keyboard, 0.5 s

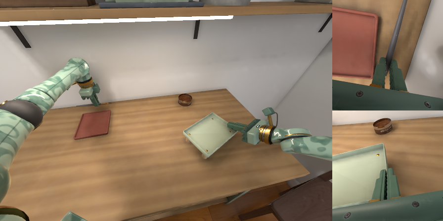R 293 432 365, -53 47 71, 81 1 59, 2. L -388 445 535, -2 100 4, -14 -5 99, 10. Base. Head 19 43. Camera 496, 0 68 73, 100 0 0

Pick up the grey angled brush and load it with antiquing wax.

R> x2 L> d94 r59 s2 i14 e24 l3 x9
